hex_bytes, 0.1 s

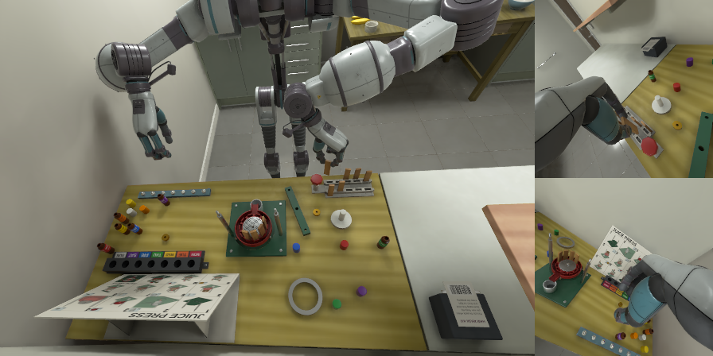R -395 539 514, 0 100 -2, -2 -2 -100, 41, tips 21 27 153, 34 89 154, 9 88 155. L 129 693 520, 0 100 0, -92 0 38, 6, tips 21 -39 153, 24 -75 155, 9 -56 78. Base. Camera 899, -10 82 56, 99 13 0

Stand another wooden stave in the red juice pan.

800800800800800800A8B8008008008008008008008008008CD8FA8058047FB8F4FFF800800800800800800800800800800800800
